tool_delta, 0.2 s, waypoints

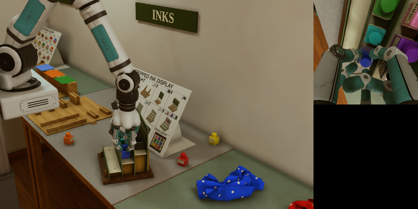R -113 631 1127, -7 100 3, 93 8 -37, 30, tips 0 -25 147, 23 -7 147, -12 -17 93, -14 19 146, -23 -8 146. Base. Camera 1617, 0 38 92, 100 0 0

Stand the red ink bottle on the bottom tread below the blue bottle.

R498497484500500500501t500500500i500500500m500500500r500500500l499500500 B500500500
